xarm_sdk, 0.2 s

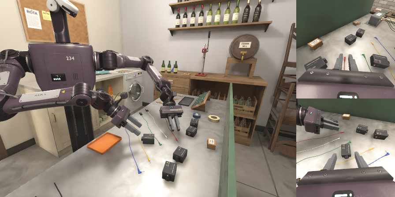R 428 305 67, 29 71 -64, 93 -38 0, 58. L 457 481 50, 84 -18 -52, -21 -98 0, 18. Camera 967 155 400, -89 32 -32, 34 94 1
right.set_servo_cartesian([428.4, 305.0, 67.2, 179.9, -50.0, 68.0])
right.set_gripper_position(445)
left.set_servo_cartesian([457.2, 481.1, 50.4, -179.8, -58.9, -12.3])
left.set_gripper_position(136)

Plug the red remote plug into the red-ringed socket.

right.set_servo_cartesian([430.9, 309.7, 56.3, 179.9, -50.0, 68.0])
left.set_servo_cartesian([461.8, 480.4, 42.2, -179.8, -58.9, -12.3])
